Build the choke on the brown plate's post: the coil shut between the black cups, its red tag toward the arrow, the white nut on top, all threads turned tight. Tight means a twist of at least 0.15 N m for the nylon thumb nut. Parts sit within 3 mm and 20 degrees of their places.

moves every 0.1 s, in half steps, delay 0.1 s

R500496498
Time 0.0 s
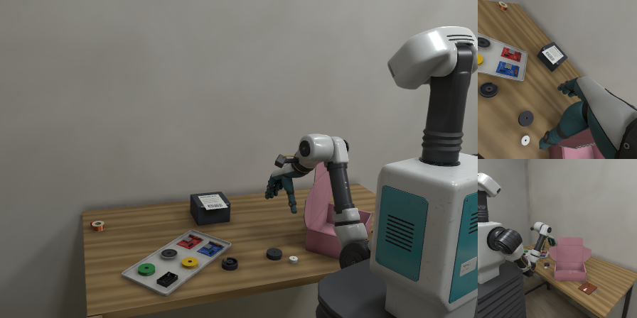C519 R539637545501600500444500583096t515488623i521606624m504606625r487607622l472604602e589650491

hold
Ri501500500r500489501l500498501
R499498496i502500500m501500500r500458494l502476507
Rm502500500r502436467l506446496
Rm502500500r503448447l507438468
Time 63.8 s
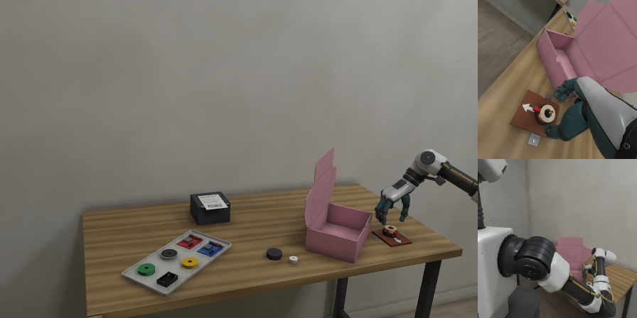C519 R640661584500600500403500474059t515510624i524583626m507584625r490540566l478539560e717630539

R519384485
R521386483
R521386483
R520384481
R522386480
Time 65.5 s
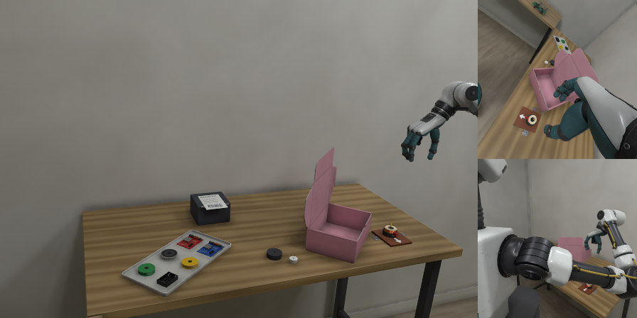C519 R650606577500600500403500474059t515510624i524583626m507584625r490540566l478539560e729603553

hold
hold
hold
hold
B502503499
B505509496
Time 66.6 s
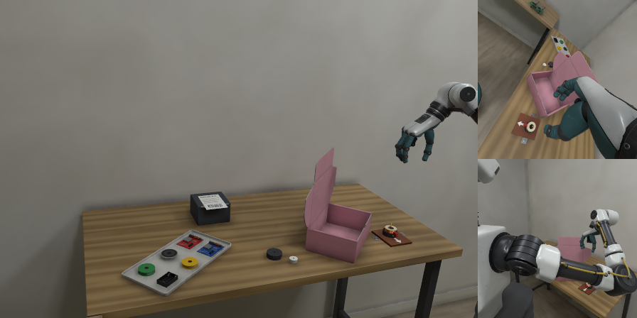C519 R641606571500600500402500478059t515510624i524583626m507584625r490540566l478539560e718603545

B524546481
B527550480
B530555478
B531558477
B533561476
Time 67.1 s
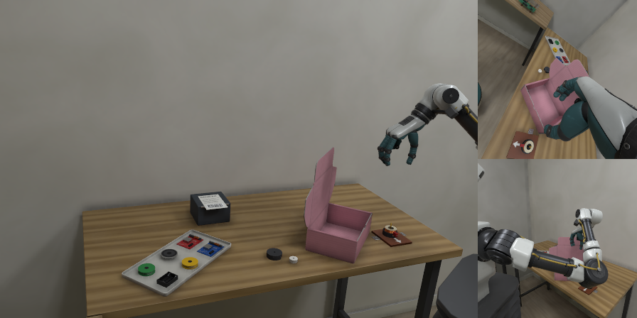C519 R623606561500600500401500486059t515510624i524583626m507584625r490540566l478539560e698603529

B534563475
B535564475
B535564475
B535565474
B534563475
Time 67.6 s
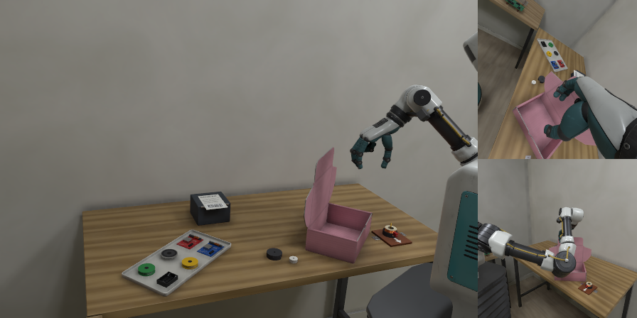C519 R600606551500600500400500495059t515510624i524583626m507584625r490540566l478539560e672603511

B533561476
B532558477
B530555478
B528551480
B525547481
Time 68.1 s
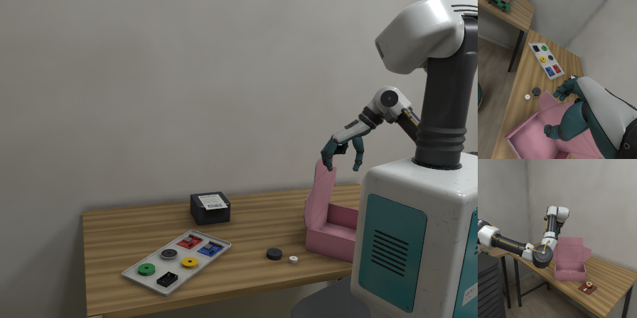C519 R577606544500600500400500503059t515510624i524583626m507584625r490540566l478539560e646603497

B522542483
B519536485
B516531488
B513525491
B510518493
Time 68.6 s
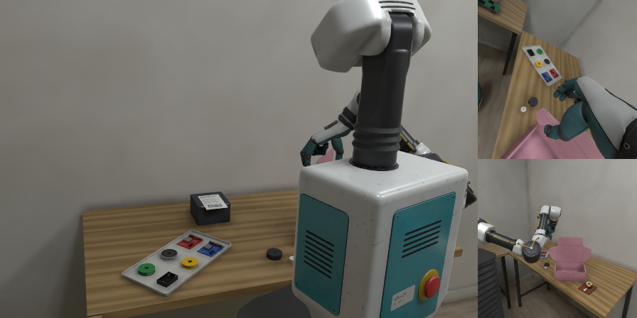C519 R564606540500600500400500509059t515510624i524583626m507584625r490540566l478539560e631603490

B506511495
hold
hold
hold
R488508493 B500500500
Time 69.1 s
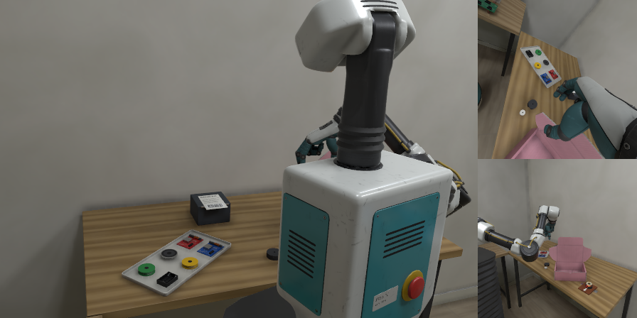C519 R563606539500600500400500510059t515510624i524583626m507584625r490540566l478539560e628602489

R469520489
R447540484
R436556481
R426572477
R424576475500502500500
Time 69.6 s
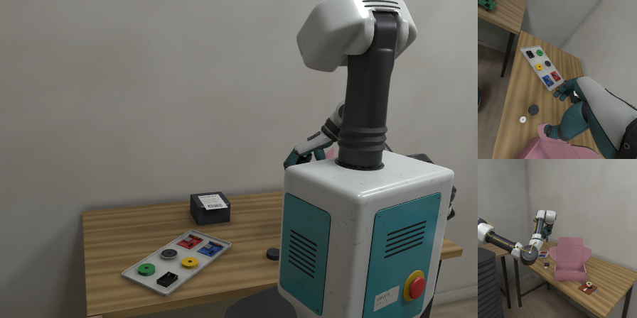C519 R551618536500600500400500509059t515510624i524583626m507584625r490540566l478539560e617616488

R435562479504514499500
R455544484506528499500
R473528490508536498500
R482524492508540498500
R485522496508540498500
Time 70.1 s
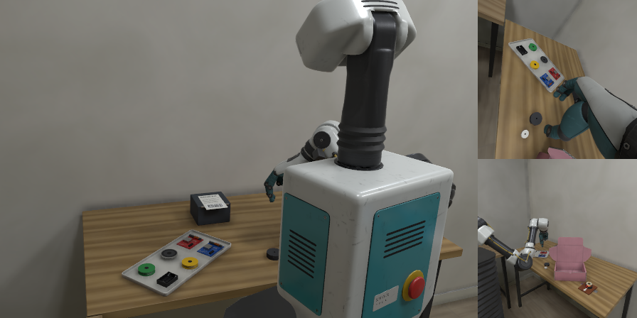C519 R540630533501600504405500531059t515510624i524583626m507584625r490540566l478539560e602633481

R485520497508540498500
R485522497507540496500
R485522497507540494500
R487524499507542494500
R490524500507540494500
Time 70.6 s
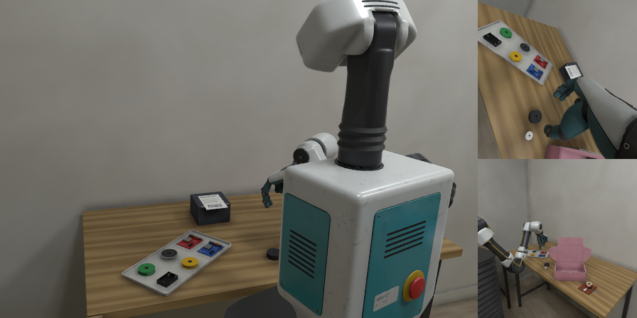C519 R537636533506600508421500562059t515510624i524583626m507584625r490540566l478539560e581644469

R490524502507540494500
R491524504506540492500
R493524506506540492500
R495524505504540493500
R496524507504540493500
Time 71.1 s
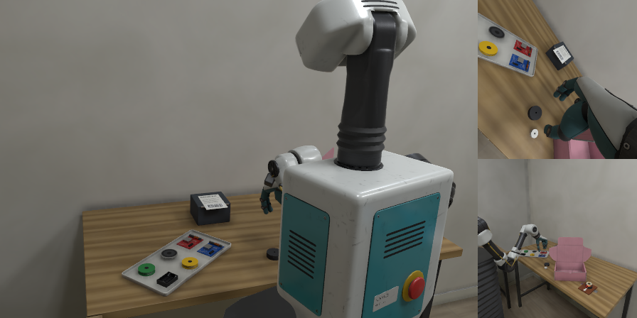C519 R535643535513599508447500585059t515510624i524583626m507584625r490540566l478539560e563648458

R496524507504542493500
R498522509504540491500
R498522509504540491500
R500522510502540491500
R500524510502540493500
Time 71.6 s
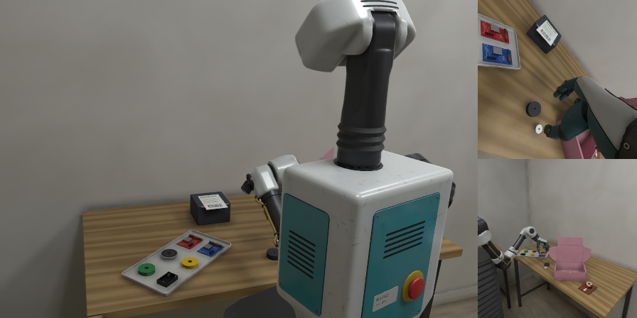C519 R535649537522597504479500598059t515510624i524583626m507584625r490540566l478539560e554647452

R503522512502540493500
R502522510502540491500
R503522512500542492500
R501522512500540492500
R503522512500540492500
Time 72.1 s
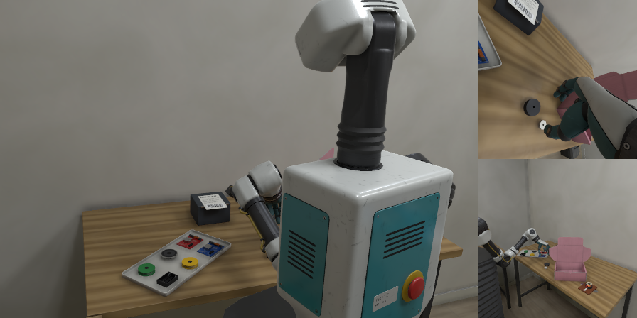C519 R536655540528596496513500599059t515510624i524583626m507584625r490540566l478539560e549644454

R503522512499540494500
R503522512499540494500
R503522512498540492500
R503520512498538492500
R502518510497536495500
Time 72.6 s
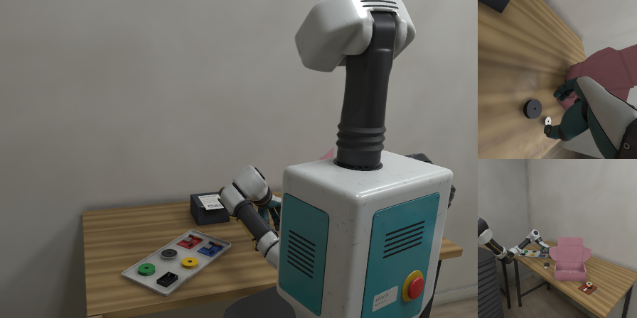C519 R537662543531594484546500589059t515510624i524583626m507584625r490540566l478539560e547639462

R504514507497528497500
R503508503500518498500
R502502500500508498500
hold
R500496498500500500500
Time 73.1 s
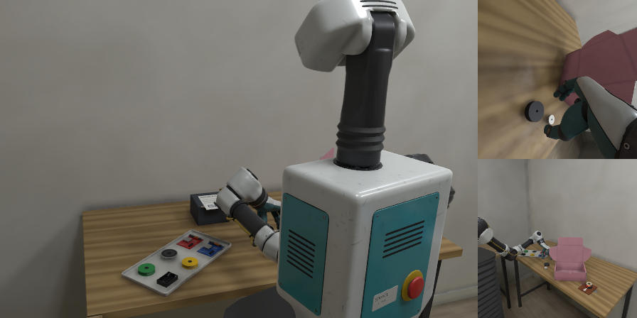C519 R538664545530593479558500581059t515510624i524583626m507584625r490540566l478539560e546636466

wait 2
R499496496500496502500
R499496496503492503500
R499496496506484507500
R501496496507478511500
R501496494508472515500
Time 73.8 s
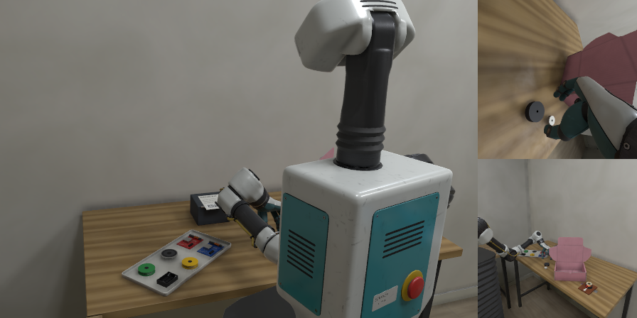C519 R537664545529594483552500585059t515510624i524583626m507584625r490540566l478539560e548639463

R501498494508468515500
R501498496508468517500
R501496496506468517500
R501496496504468517500
R501496496504466517500
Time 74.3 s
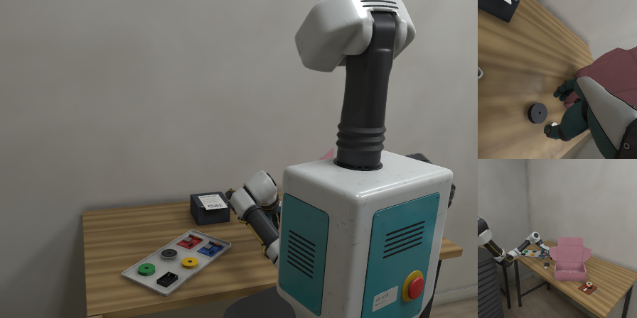C519 R537664544518598495528500596059t515510624i524583626m507584625r490540566l478539560e555646456

R501496498504468517500
R501496498504468517500
R501496498502470516500
R501498496501472514500
R501496498500480510500
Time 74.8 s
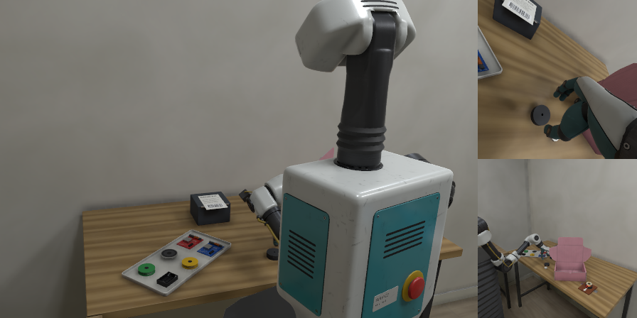C519 R537664545505600500501500600059t515510624i524583626m507584625r490540566l478539560e565650454

R501498498500486508500
R500496498
hold
hold
R500506498
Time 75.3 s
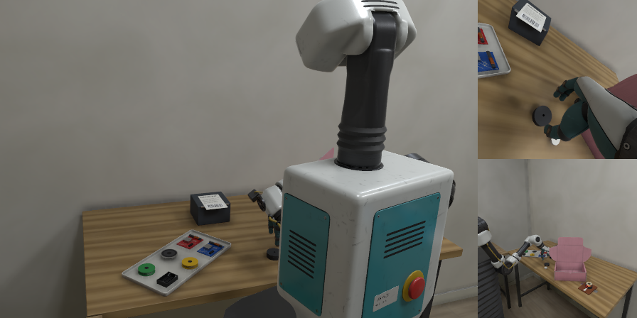C519 R537664545500600500492499600059t515510624i524583626m507584625r490540566l478539560e569650454

R500518498
R501536496
R499544496
R499546496
R500540498500500500500
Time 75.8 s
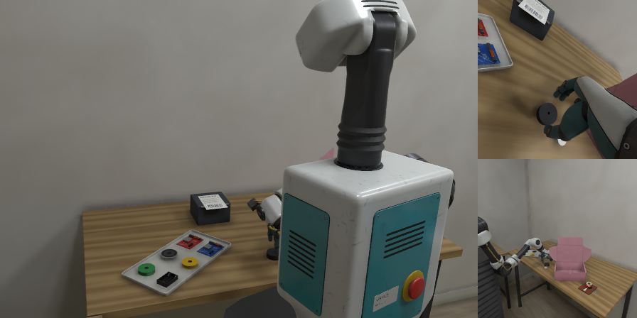C519 R537673544500600500492500600059t515510624i524583626m507584625r490540566l478539560e570652451

R500528498
R500516498
R500508498
hold
hold
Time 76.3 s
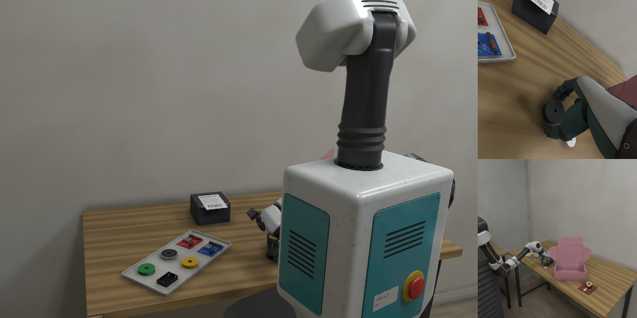C519 R537678544500600500492500600059t515510624i524583626m507584625r490540566l478539560e571652450

Rt500506500i500495500m500495500
hold
hold
Rt500504500i500495500m500495500
Rt500504500i500494500m500495500
Ri500494500m500495500
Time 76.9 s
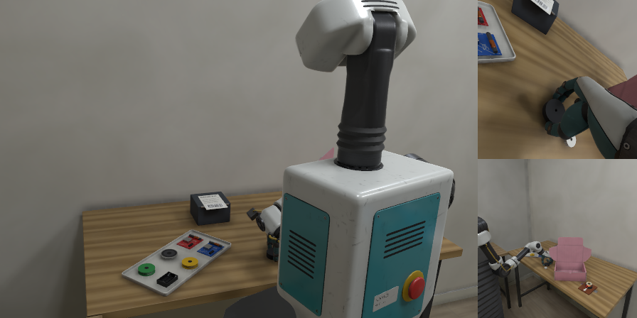C519 R537678544500600500492500600046t515516624i524577626m507577625r490540566l478539560e571652450

Rt500499500i500499500m500495500
Rt500504499i499497499m500499499
Rt501512498i499495499m499497499r500500497l501501498
Rt501519496i499492498m499495498
Ri499491498m500493498r500500497l501501497
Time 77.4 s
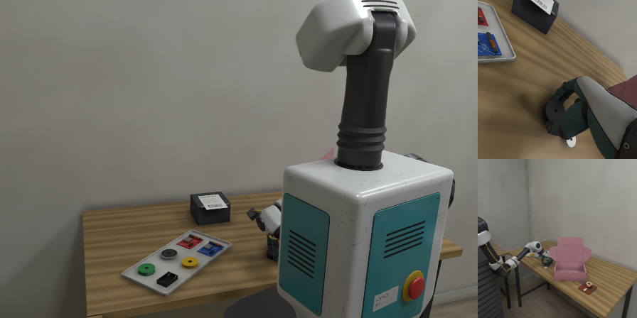C519 R537678544500600500492500600042t515518624i524574625m506575625r490540564l479539558e571652450

Rt501518497i499490498m500492498r500500497l501500497
Rt502517497r500500497
Rr500500497l500500498
Rr500500497l500500498
hold
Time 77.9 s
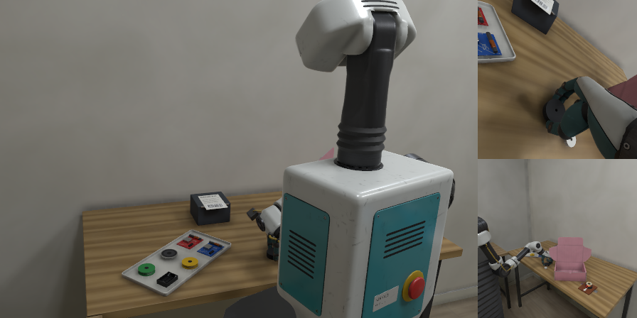C519 R537678544500600500492500600041t515518624i524574625m506574625r490540560l479540555e571652450

R500490498t501517497r500501497l500501498
R500480498
R500460498
R499438496r500501499l500501498
R494412493
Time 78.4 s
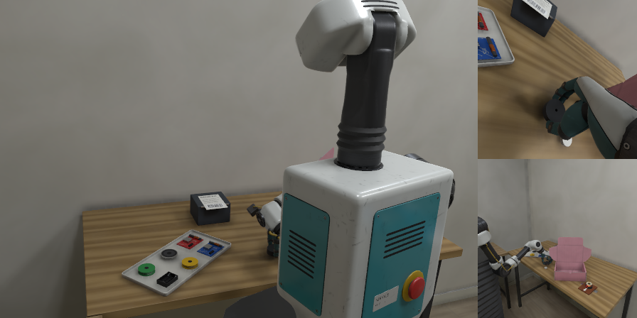C519 R537672544500600500492500600041t515518624i524574625m506574625r490541557l478541552e570652452

R487394489
R479382480r500501499
R470382470
R463386466
R458388461
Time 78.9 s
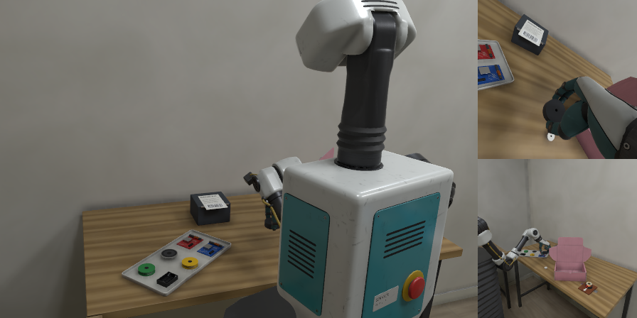C519 R532646540500600500492499600041t515518624i524574625m506574625r490542556l478541551e556646457

R468398452
R487412437
R518454430
R551506432
R574552439
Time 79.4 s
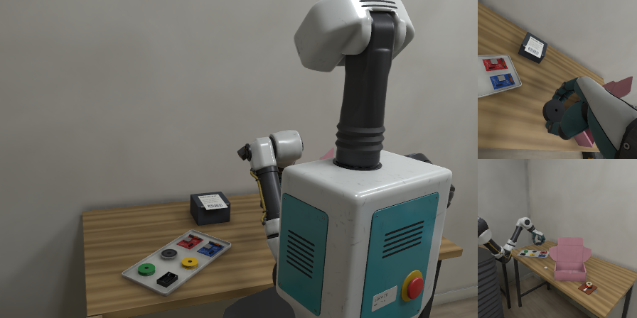C519 R532631526500600501492499600041t515518624i524574625m506574625r490542556l478541551e545642452

R583570445
R580572450
R560554461
R530524478
hold
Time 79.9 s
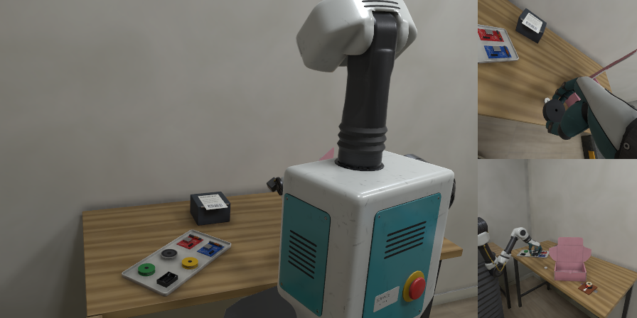C519 R548645515500600500492500600041t515518624i524574625m506574625r490542556l478541551e565654439

R496498499
R496498499
hold
hold
B498498501
B494494503
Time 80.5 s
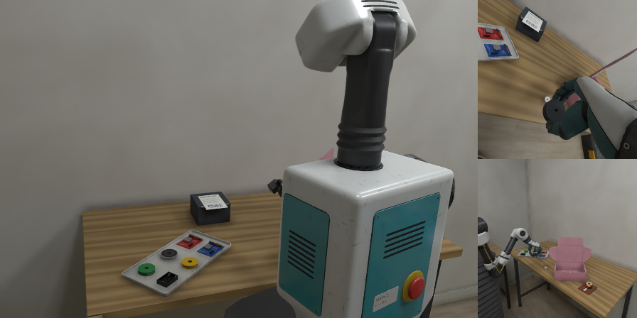C519 R548645516500600500492500600041t515518624i524574625m506574625r490542556l478541551e565654439

B490488505
B486483507
B482478509
B478474511
B475471512
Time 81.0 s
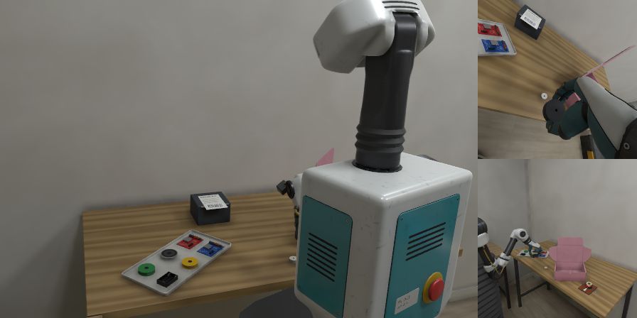C519 R556645514500600500490500599041t515518624i524574625m506574625r490542556l478541551e577654438

B473468513
B471465515
B470463516
B469462516
B469462516
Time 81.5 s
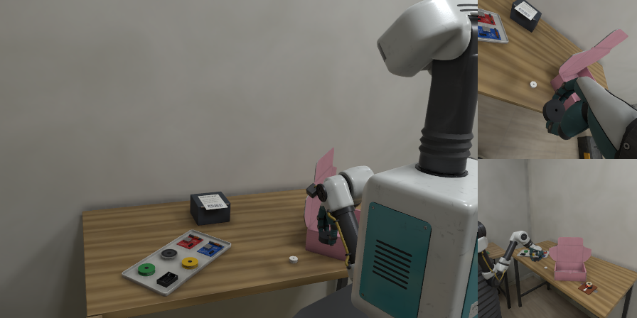C519 R573645513500600500484500599041t515518624i524574625m506574625r490542556l478541551e599654438

B469463516
B470464515
B471465514
B472467514
B475470513
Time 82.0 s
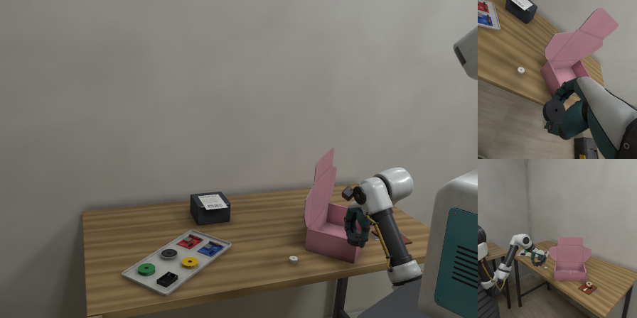C519 R592645511500600500479500598041t515518624i524574625m506574625r490542556l478541551e620654438

B478473511
B481477509
B485482508
B489487506
B493492504
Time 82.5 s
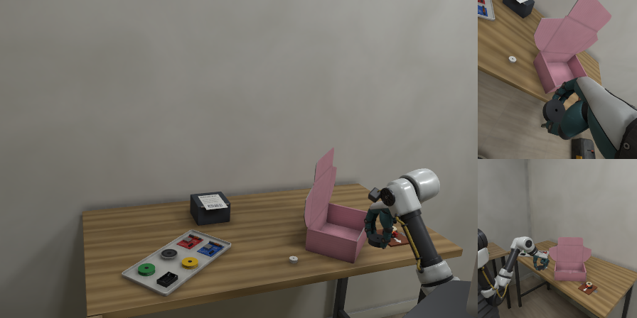C519 R604645511500600500475500597041t515518624i524574625m506574625r490542556l478541551e633654439

hold
hold
hold
R505500511500504500500
R514502525500510500500
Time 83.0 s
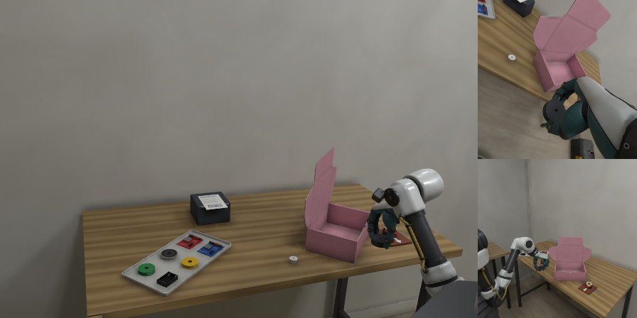C519 R604645512500600500475500597041t515518624i524574625m506574625r490542556l478541551e635654440

R526506547500520500500
R530510565500528500500
R535512578500534500500
R537514584502538500500
R540514587502538500500
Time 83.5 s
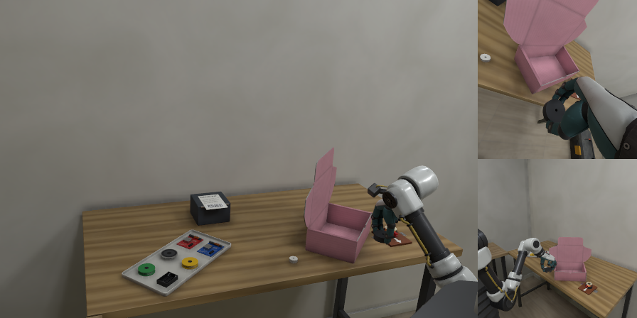C519 R611648526500600500495500600041t515518624i524574625m506574625r490542556l478541551e649652456

R540514587502538500500
R542512587500538500500
R540512587500538500500
R540512587502538500500
R539514585502538500500
